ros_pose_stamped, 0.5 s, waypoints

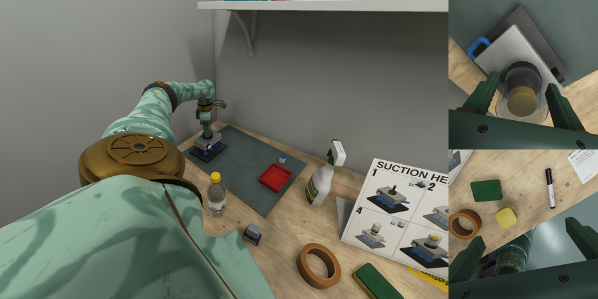R 465 -148 297, 0 0 -100, 9 -100 0, 110. L 322 735 138, 1 0 -100, -47 -88 0, 64. Base. Head 62 41. Camera 69 75 617, 36 67 -65, 88 -47 0
right_pose: {position: {x: 0.4650, y: -0.1478, z: 0.2970}, orientation: {x: 0.999, y: 0.046, z: 0.000, w: 0.000}}
right_gripper: {position: 0.1100}
left_pose: {position: {x: 0.3219, y: 0.7347, z: 0.1382}, orientation: {x: -0.970, y: 0.241, z: -0.003, w: 0.000}}
left_gripper: {position: 0.0640}
base: {forward: 0.0000, left: 0.0000, turn_left: 0.000}
head: {pan: 1.084, tilt: 0.707}

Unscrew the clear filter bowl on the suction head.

right_pose: {position: {x: 0.4650, y: -0.1477, z: 0.2970}, orientation: {x: 0.999, y: 0.046, z: 0.001, w: 0.000}}
left_pose: {position: {x: 0.3218, y: 0.7346, z: 0.1379}, orientation: {x: -0.827, y: 0.562, z: -0.003, w: 0.000}}
left_gripper: {position: 0.0240}
base: {forward: 0.0001, left: 0.0003, turn_left: 0.000}
